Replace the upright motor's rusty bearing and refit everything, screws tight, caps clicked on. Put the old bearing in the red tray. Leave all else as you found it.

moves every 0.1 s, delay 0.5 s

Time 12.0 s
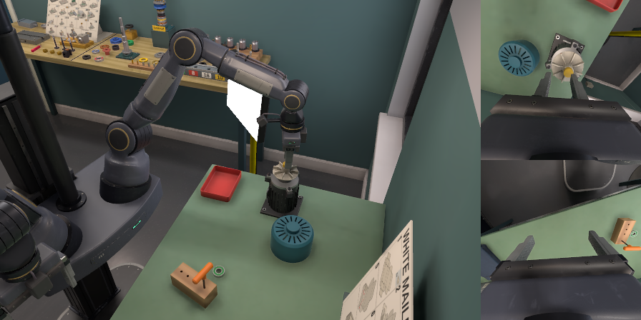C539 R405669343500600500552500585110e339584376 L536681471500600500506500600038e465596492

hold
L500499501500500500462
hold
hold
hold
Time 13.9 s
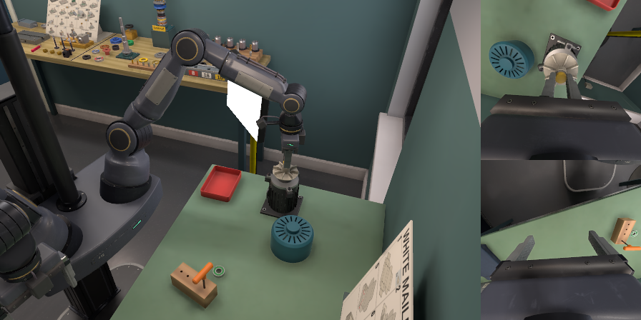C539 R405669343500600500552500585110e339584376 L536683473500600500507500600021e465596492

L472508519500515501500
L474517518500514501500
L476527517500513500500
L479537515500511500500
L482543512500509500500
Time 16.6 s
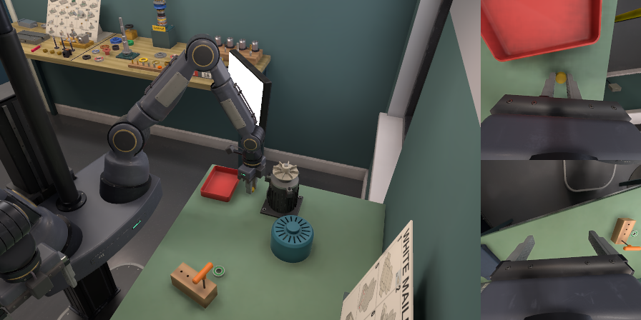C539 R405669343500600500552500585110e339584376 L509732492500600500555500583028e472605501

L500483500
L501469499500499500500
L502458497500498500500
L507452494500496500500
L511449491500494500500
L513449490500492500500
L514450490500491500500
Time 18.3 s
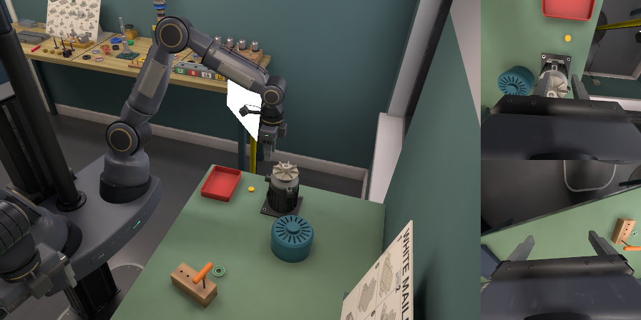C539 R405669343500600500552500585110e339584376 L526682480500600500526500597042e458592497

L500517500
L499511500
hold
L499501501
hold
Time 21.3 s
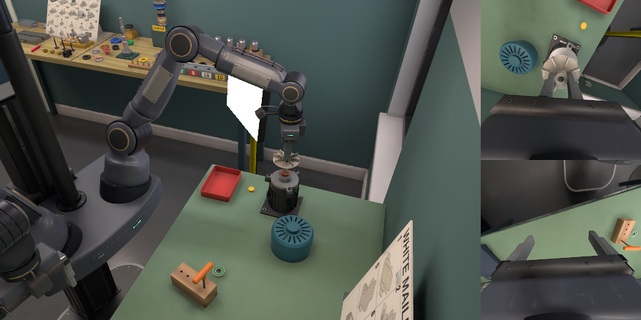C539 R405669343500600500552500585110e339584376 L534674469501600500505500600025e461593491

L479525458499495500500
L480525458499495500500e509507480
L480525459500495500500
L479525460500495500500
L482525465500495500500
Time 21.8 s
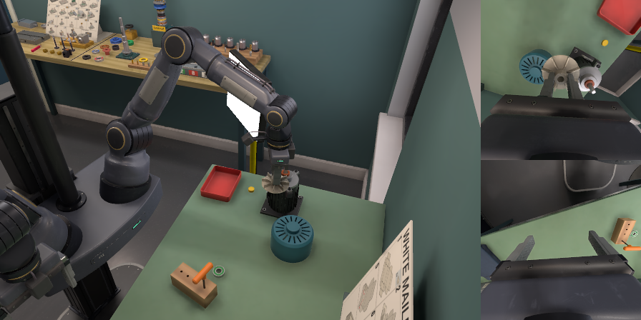C539 R405669343500600500552500585110e339584376 L524684446501600501495499600025e462594482

L487527474499496500500
L491536481499498500500
L493543487500498500500
L494543490
L495538492
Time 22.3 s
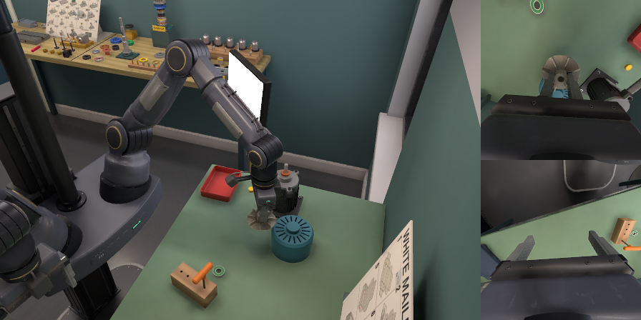C539 R405669343500600500552500585110e339584376 L513698424500600501485499599025e466598468

L497528495
L499517499499499500500
L499511501
L499508501
hold
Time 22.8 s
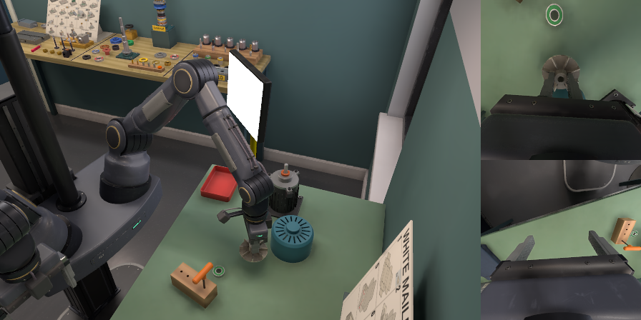C539 R405670343500600500552500585110e339584376 L509717415500600501481499598025e471605458

hold
hold
L499500500500500499517
hold
L499500501500500500500
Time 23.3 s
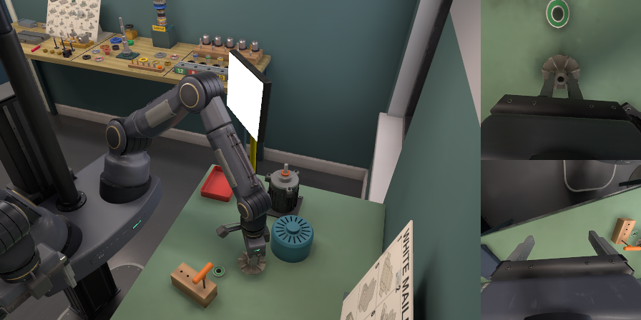C539 R405669343500600500552500585110e339584376 L508728414500600500480500598025e475611454

hold
hold
hold
hold
hold
hold
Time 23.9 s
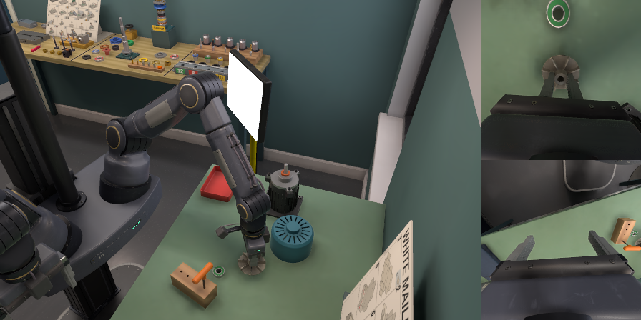C539 R405670343500600500552500585110e339584376 L508728414500600500480500598029e475611454

hold
L499492500
L499483500500502500500
L496475497500508500500
L491470494500517500500
L485468489500530500500
L481470485500540500500
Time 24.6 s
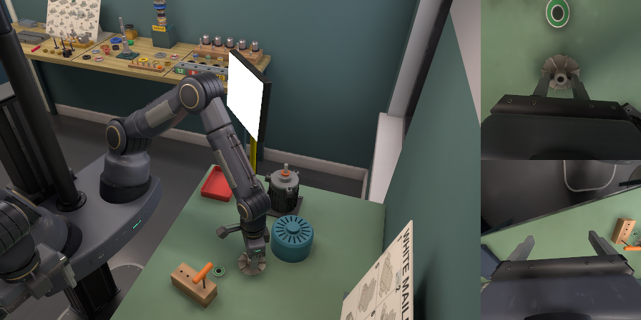C539 R405670343500600500552500585110e339584376 L508727414500600501480499598042e474610454

L479470482500545500500
L478471482500546500500
L478471482500546500500
L478472483500545500500e499497507
L479478484500543501500
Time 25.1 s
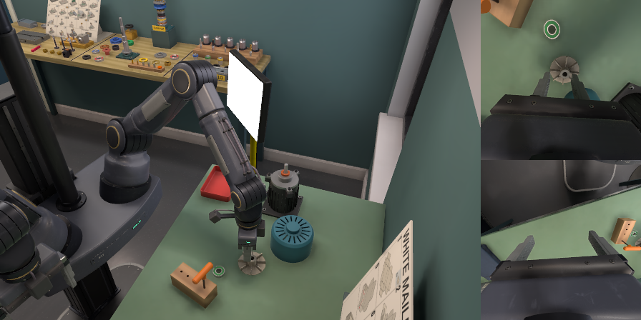C539 R405669343500600500552500585110e339584376 L504714410500600500513500599042e470604458

L480485485500542501500
L480490483500543500500
L479492483500544500500
L478492482500546500500
L480493484500543500500
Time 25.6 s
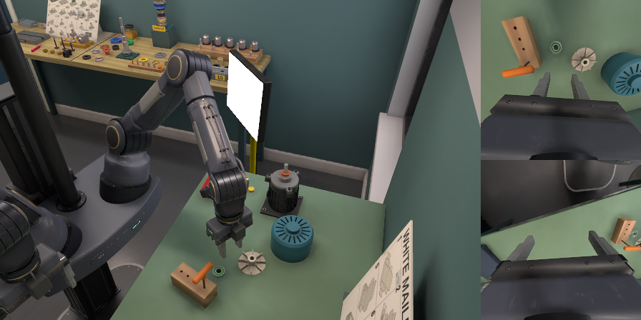C539 R405670343500600500552500585110e339584376 L492698400501600500583499555042e467600463

L481494486500537500500
L486497489500529500500
L490501493500520500500
L495506497499510500500
L497506500499504501500
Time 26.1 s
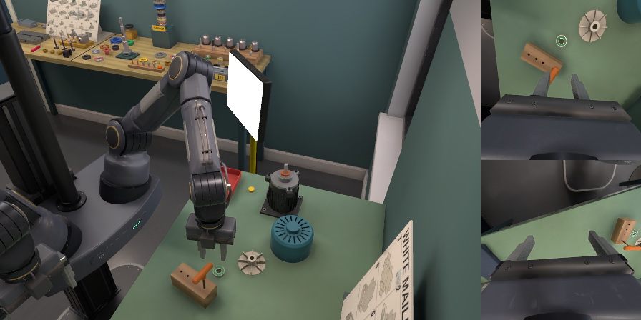C539 R405669343500600500552500585110e339584376 L480693389500600500595500469042e469602460

L499504501
hold
L500501501
hold
hold
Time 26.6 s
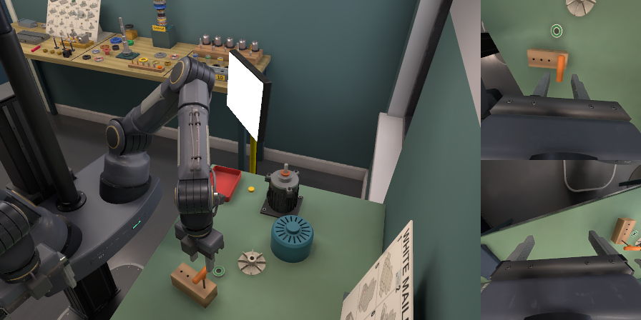C539 R405670343500600500552500585110e339584376 L476694386500600500580500440042e470604458

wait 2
L499505501
L499512501
L499523501500501499500
L499530501
L498529501
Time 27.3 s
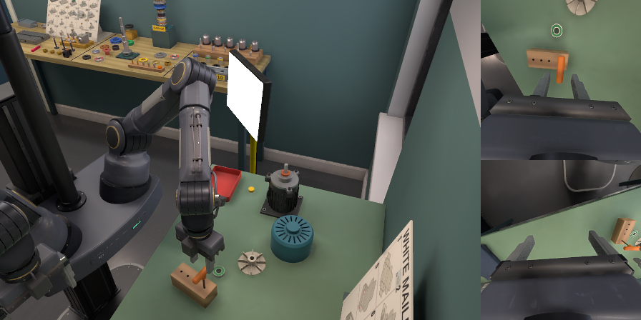C539 R405670343500600500552500585110e339584376 L476695386499600500581500441042e470605457

L499524502
L499516501500500500500
L500510501
hold
L499501501
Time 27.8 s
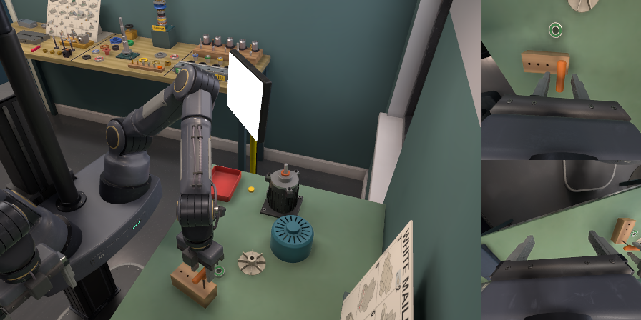C539 R405670343500600500552500585110e339584376 L476707386500600500580500440042e472609453

hold
hold
L500499501500500500460
L500499501500500500460
L500499501500500500460
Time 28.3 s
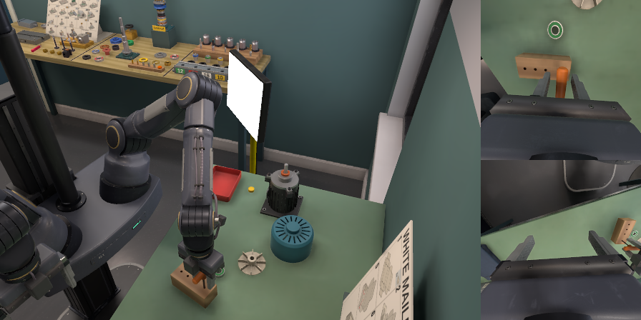C539 R405670343500600500552500585110e339584376 L476713386500600500580500440042e473611452

hold
L499499501500500500468
hold
hold
hold
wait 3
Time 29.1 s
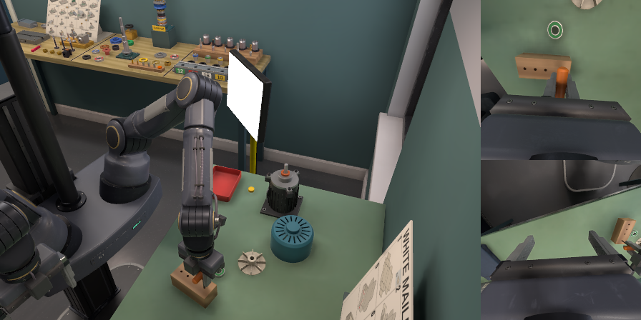C539 R405670343500600500552500585110e339584376 L476712386500600500580500440015e473611451

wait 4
L500494502
L500487502e501497506
L500478501
L500472501
L499466501
L500464502
L505469508500502500500
L512478516500505500500
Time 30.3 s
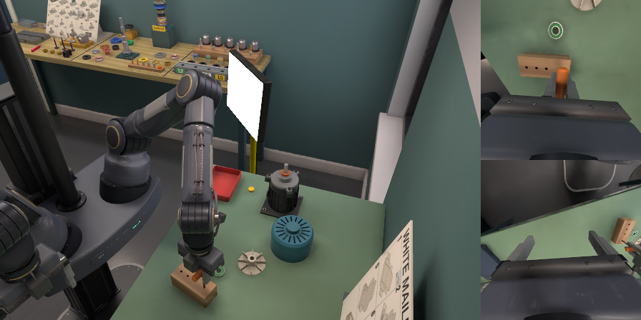C539 R405669343500600500552500585110e339583376 L476707386500600500580500440015e473609454

L522484527500508500500
L530484537500510500500
L534484542500511500500
L535484543500512500500
L533485541500512500500
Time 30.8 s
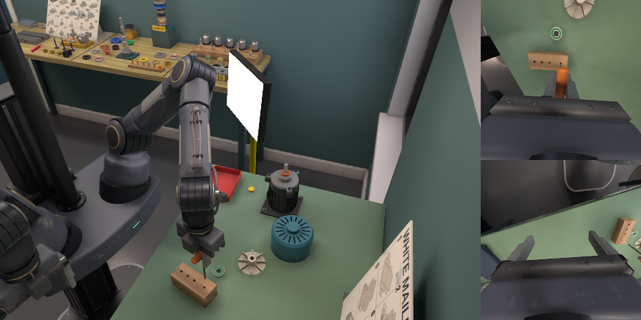C539 R405670343500600500552500585110e339583376 L478692389500600500578500437015e470603461

L533485541501512500500
L533485540501511500500
L534484540500511500500
L533484540500512500500e498502524
L534484542500512499500e499503523
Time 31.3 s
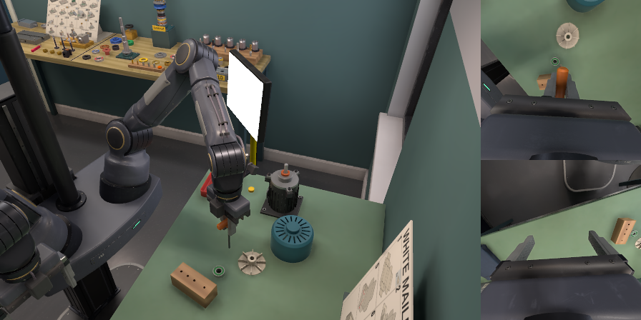C539 R405669343500600500552500585110e339583376 L496684410500600500563500423015e470599480

L534485542500512499500
L533484541500512500500
L533484540500512500500
L533485540500511500500
L531489537501511499500
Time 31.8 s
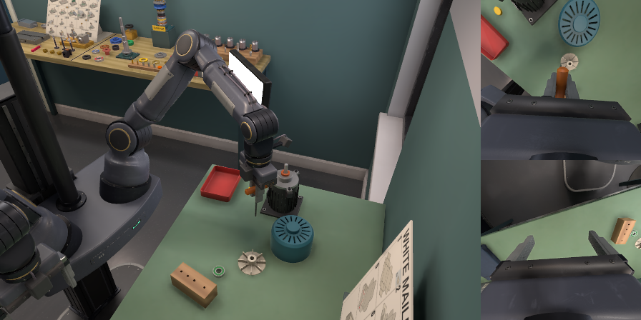C539 R405670343500600500552500585110e339584376 L514676432500600500545500411015e469600493

L527494533501510499500
L518504523500507500500
L510513514500504500500
L504515506
L500512502
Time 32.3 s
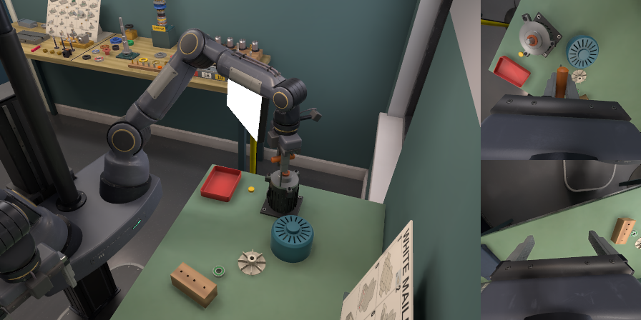C539 R405669343500600500552500585110e339583376 L533668453500600500525500403015e470602500

L498507500
L499502500
hold
hold
hold
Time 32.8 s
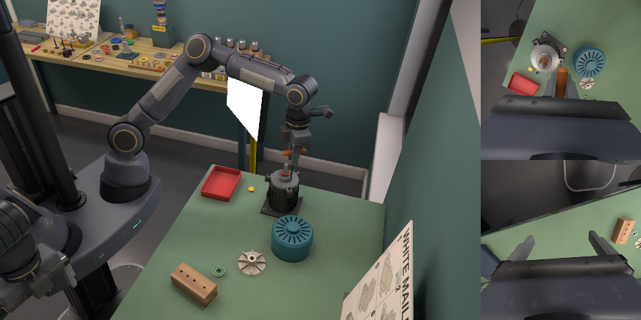C539 R405669343500600500552500585110e339583376 L538673460500600500518500402015e473605502

hold
hold
L498498499
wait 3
L499504500
L499508500
L499511500
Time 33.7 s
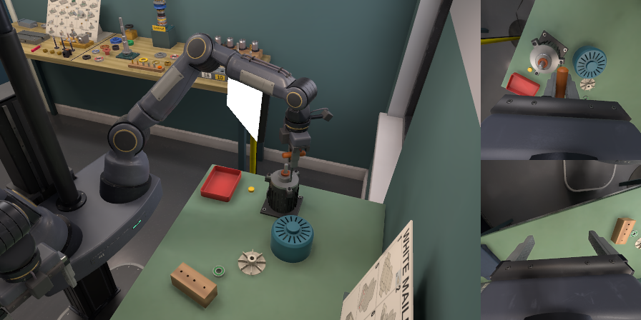C539 R405669343500600500552500585110e339583376 L538674460500600500518500402015e473605502

L499511500
L499509501
L499507501
L499505500
L498505500
hold
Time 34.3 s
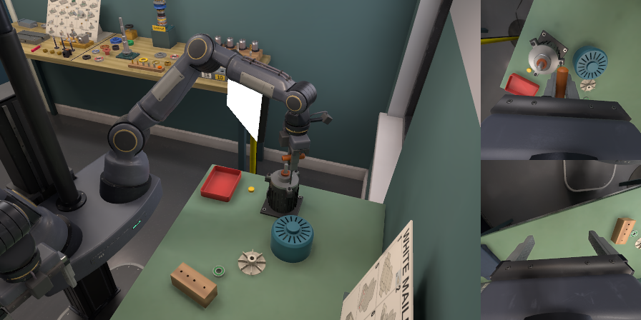C539 R405669343500600500552500585110e339583376 L538678460500600500518500402015e474607502

L499501500
hold
hold
L499501500500475500500
L499501500500451500500
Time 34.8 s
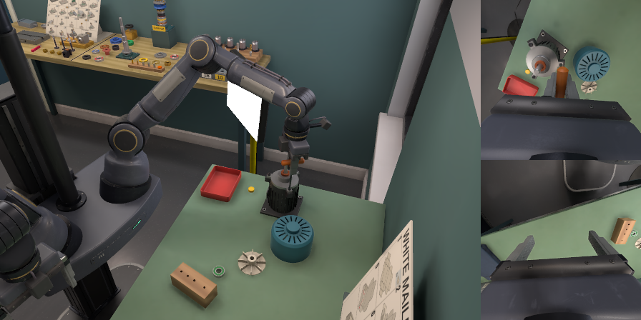C539 R405669343500600500552500585110e339583376 L538681460500600500518500402015e474607502

L499501500500440500500
L499501500500440500500e498496494
L499501500500440500500
L499501500500439500500
L499501500500440500500
L499501500500439499500
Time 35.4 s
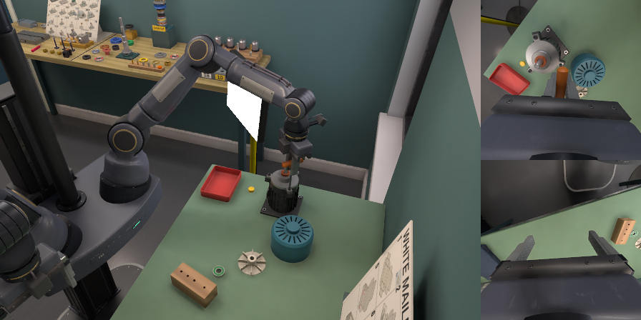C539 R405669343500600500552500585110e339583376 L538681460500600500560500420015e473605500

L499501500500440499500
L499501500500439500500
L500501500500439500500
L499501500500439500500
L499501501500440499500
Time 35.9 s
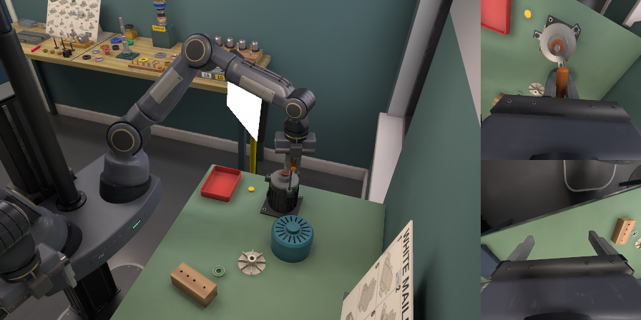C539 R405670343500600500552500585110e339583376 L538681460500600500599500517015e471602495

L499501501500440499500e498497494
L499501500500438500500
L499501500500439500500
L499501500500440500500
L499501501500440500500
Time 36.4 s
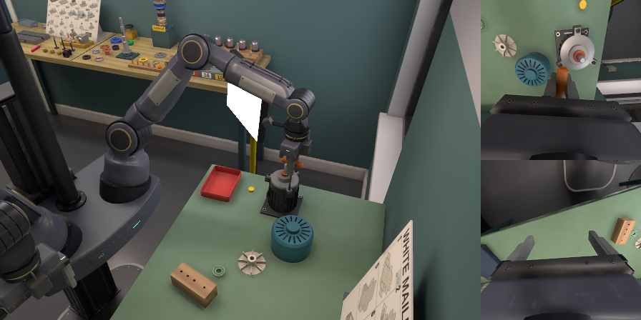C539 R405669343500600500552500585110e339583376 L538681460500600501529500596015e470600490

L499501500500439500500
L499501500500439500500
L499501500500441500500
L499501500500439499500
L499501500500439499500
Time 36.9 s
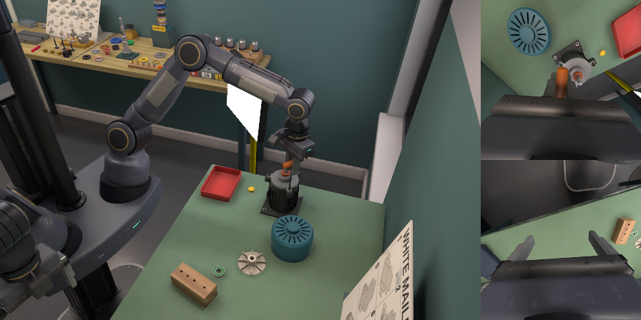C539 R405669343500600500552500585110e339583376 L538681460499600500427499568015e469598485

L499500500500444500500
L499497500500465500500
L499494500500491500500
L499493500500522500500e501501508
L499496500500546500500
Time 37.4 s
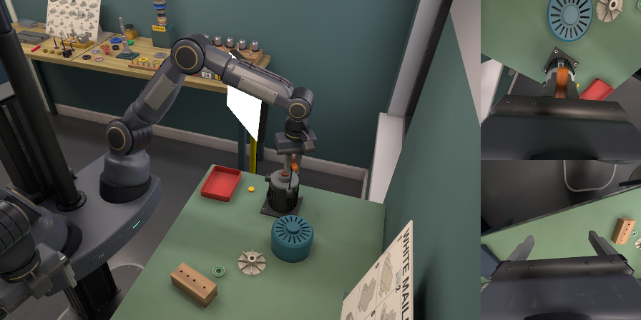C539 R405669343500600500552500585110e339583376 L538681460500600500407500464015e467597479

L499499501500557500500
L499499500499560500500
L499499500499560500500
L499499501500559500500
L499499501500560500500
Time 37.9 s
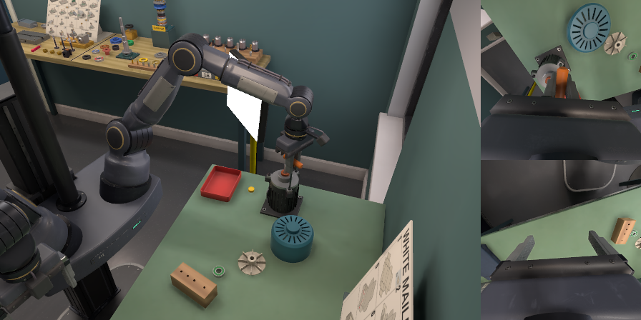C539 R405669343500600500552500585110e339584376 L538680460500600500415500448015e467597480

L499499500500560500500
L499499500500559500500
L499499501500560500500
L499499501500559500500
L499499500500559500500
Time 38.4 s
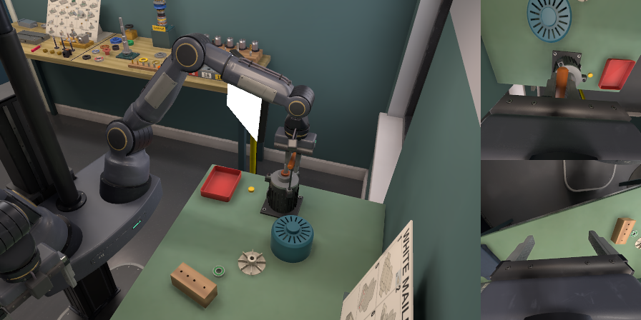C539 R405669343500600500552500585110e339584376 L538680460499600500416500554015e468598486

L499499500500560500500e504505512
L499500500500560500500
L499500501500560500500
L499499500500559500500
L499499500500561500500
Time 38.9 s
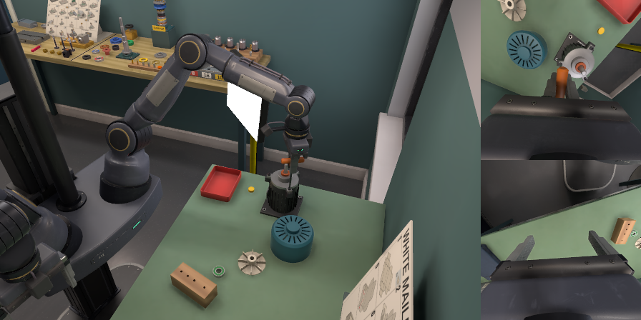C539 R405669343500600500552500585110e339584376 L538680460500600500499500600015e469599489

L499499500500561500500
L499499501500559500500
L499499501500559500500
L499499500499560500500
L499499500500561500500
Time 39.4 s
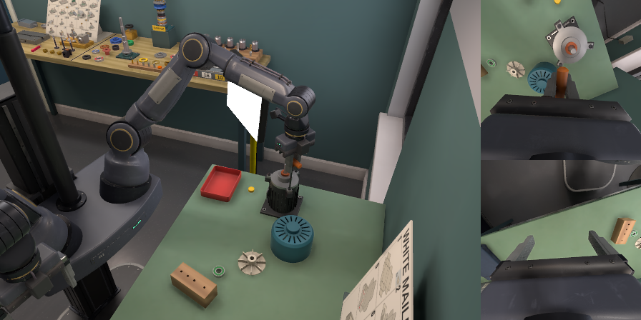C539 R405669343500600500552500585110e339583376 L538680460500600501589500546015e471602495

L499499500500560500500e505508510
L499500500500556500500
L499503501500535500500
L498506500
L498504500499502500500
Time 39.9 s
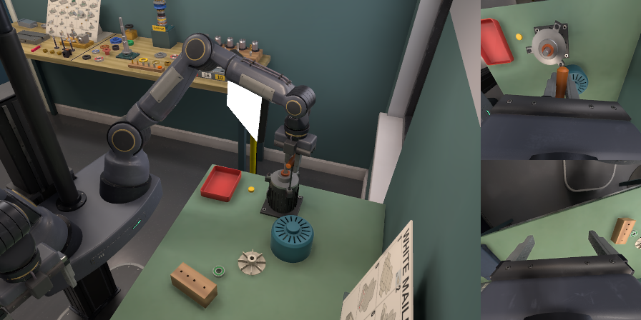C539 R405669343500600500552500585110e339583376 L538680460500600500573500432015e473605500

hold
L499501500
hold
L499501500500496500500
L499501500500475500500
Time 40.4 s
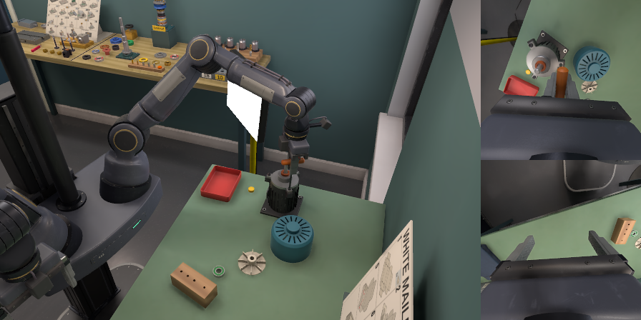C539 R405669343500600500552500585110e339583376 L538681460500600500517500401015e474607503

L499501500500453500500
L499501500500442500500
L499501500500439500500
L499501500500438500500
L499501500500439500500
